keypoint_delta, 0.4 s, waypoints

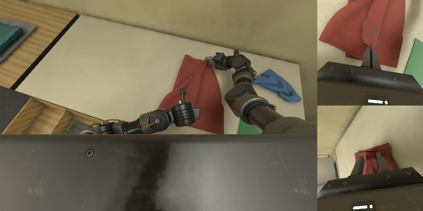R 318 674 612, -49 60 63, 69 71 -14, 37. L 143 615 247, 28 87 41, 96 -22 -20, 4. Base. Head 0 66. Camera 876, 0 91 41, 100 0 0

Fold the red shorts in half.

R519497493499498500506504498 L500500499495501502504499500 B500500500 E501500
